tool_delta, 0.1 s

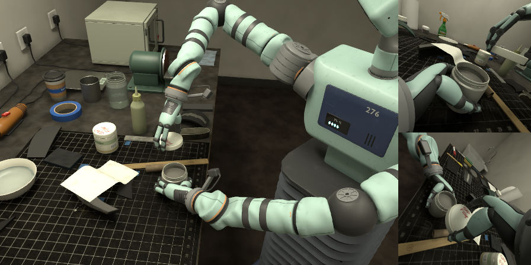R -65 562 727, 0 100 0, -50 0 -86, 64, tips 14 2 105, 18 80 106, 4 79 105. L -49 656 660, -9 41 91, 100 0 10, 69, tips 12 2 104, 18 -79 105, 4 -80 105. Camera 687, 2 59 81, 100 -3 0

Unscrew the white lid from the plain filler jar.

R467466509501500517485t502530497i499477500m501490499 L501501488500500500511t501510498i500491499m500491500
